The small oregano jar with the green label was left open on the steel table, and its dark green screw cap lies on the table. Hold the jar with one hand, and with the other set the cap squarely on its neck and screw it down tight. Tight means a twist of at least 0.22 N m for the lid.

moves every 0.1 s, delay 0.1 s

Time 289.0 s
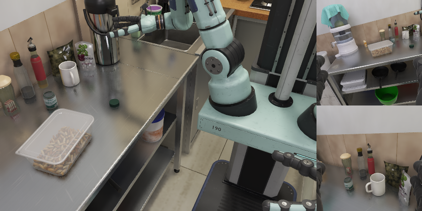C540 R455627533401513497499515599152t500408677i515590678m485590678e517537499 L564624339409513540542517589152t500592677i515409678m485409678e664547356

hold
R497501496499498499500t500504500i500497500m500497500 L496502506t500496500i500504500m500504500
R492504490497494498500t500507500i500493500m500493500 L490505515500501499500t500493500i500508500m500508500
R487507483495489496500t500510500i500490500m500490500 L483508526501502499500t500490500i500510500m500510500
R483510476493485494500t500510500i500490500m500490500 L476511536501503498500t500490500i500510500m500510500
R481512471492482491500t500509500i500490500m500490500 L471513543501504498500t500491500i500510500m500510500
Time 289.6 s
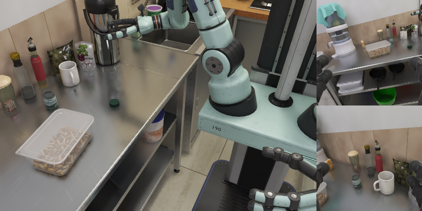C540 R451629528402517485489521597141t500417677i515581679m485581679e516538499 L559626347410514542543516589142t500583677i515419678m485419678e662547356

R481514467492480489500t500507500i500490500m500490500 L468515548501504498500t500493500i500510500m500510500
R482515466493479487500t500506499i500490499m500490499 L467516550501504498500t500494500i500511500m500511500
R485516467494479486500t500506499i500490499m500490499 L467516551501504498500t500494500i500511500m500511500
R487517469496479484500t500506500i500489500m500489500 L467515550501503497500t500493500i500511500m500511500
R489518470498479483500t500507500i500489500m500489500 L467515550500503497500t500493500i500511500m500511500
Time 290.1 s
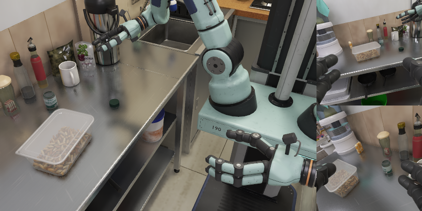C540 R442638510420532449462539584114t500429676i515565678m485565678e512540499 L541634373414516549551513585114t500572677i515435678m485435678e649549354

R490519473501480481500t500508500i500489500m500489500 L467515550500504497500t500492500i500511500m500511500e460505505
R490521477504481480500t500509500i500489500m500489500 L467516550501504497500t500492500i500510500m500510500e457507507
R489521482507482480500t500509500i500495500m500495500 L467516550501503498500t500491500i500505500m500505500
R488522486510483480500t500509500i500495500m500495500 L467515550501503498500t500491500i500504500m500504500
R483522492514484481500t500509500i500497500m500497500 L467516550500503498500t500491500
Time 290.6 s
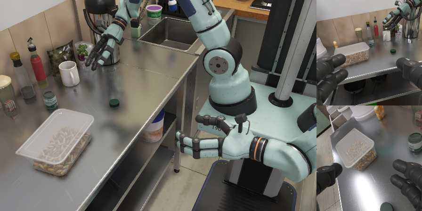C540 R438648497454555430451550572090t500439677i515552678m485552678e505543498 L525642397418518554556509582090t500561677i515448678m485448678e628553356

R478522497518486483500t500497500i500499500m500499500 L467517549500504497500t500501500i500503500m500503500
R471520502521489486500t500505500i500492500m500492500 L466520548501504497500t500492499i500510499m500510499
R465517505523492490500t500502500i500499500m500499500 L466521547501503498500t500499500i500501500m500501500
R459513506523494494500t500505500 L467524546501503498500t500496500i500498500m500498500
R453509506523496498500i500501500m500501500 L467527545501503498500
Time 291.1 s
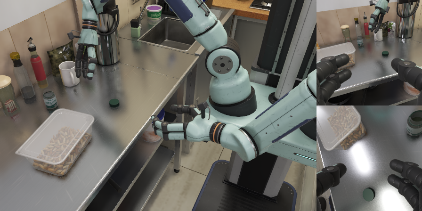C540 R426660497489584446447541575077t500447677i515546678m485546678e494550493 L508652423423521561563506578074t500552677i515455678m485455678e604561364

R450504504521498501500t500503500i500501500m500501500 L467531542500503497500
R448500501519499504500t500502500i500501500m500501500 L468535539500503497500
R452496498516500506500 L471535533501503498500
R459494496512501508500 L476534527501502498500
R469494495508501507500 L482527518500502499500
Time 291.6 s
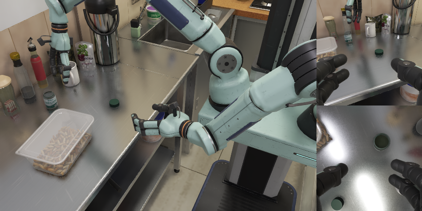C540 R400662499489597478443512582076t500450677i515548678m485548678e483558484 L491669445429523566568501573078t500551677i515451678m485451678e581578375

R479495497505501506500 L488519512
R488497499502501504500 L492511505500500500500
R495499499 L497504502
hold
hold
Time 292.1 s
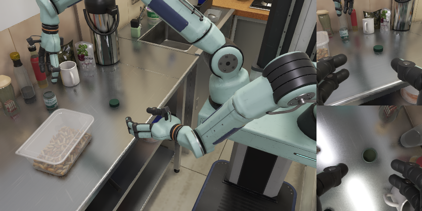C540 R389660498480597486444500583076t500450677i515548678m485548678e481559480 L485678451430524568570500572078t500551677i515451678m485451678e574587379

R501501500
R499509498t500502500i500498500m500498500
R496519497t500505500i500496500m500496500
R494530495t500501500i500499500m500499500
R492535494
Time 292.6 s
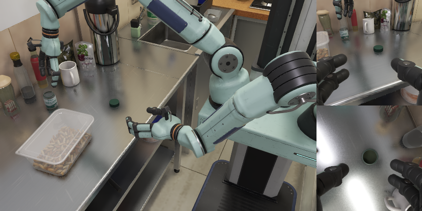C540 R389664497480597486444500583073t500452677i515547678m485547678e480561480 L485678451430524568570500572078t500551677i515451678m485451678e574587379

R492538494
R493537495t500502500i500498500m500498500
R494531496t500505500i500495500m500495500
R496523497 L500500500
R497515498i500497500m500497500
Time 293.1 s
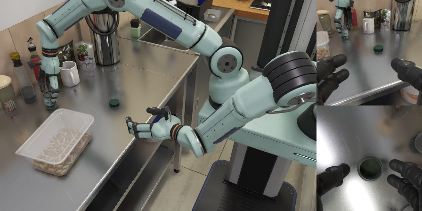C540 R385683494481597486444501583069t500453677i515545678m485545678e472572479 L485678451430524568570500572078t500551677i515451678m485451678e574587379

R498510498t500510498i500493499m500493499
R499505499t500501500i500499500m500499500
hold
hold
Rt500502500i500498500m500498500
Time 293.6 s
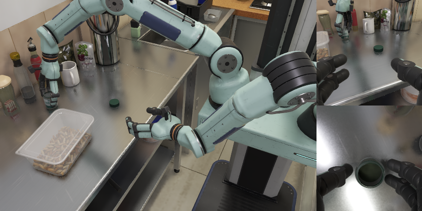C540 R384688494480597486444500583060t500458677i515541678m485541678e470575479 L485678451430524568570500572078t500551677i515451678m485451678e574587379

Rt500505500i500495500m500495500
Rt500505500
Rt500505500i500495500m500495500
Rt500505500i500495500m500495500
Rt500505500i500495500m500495500
Rt500505500i500495500m500495500
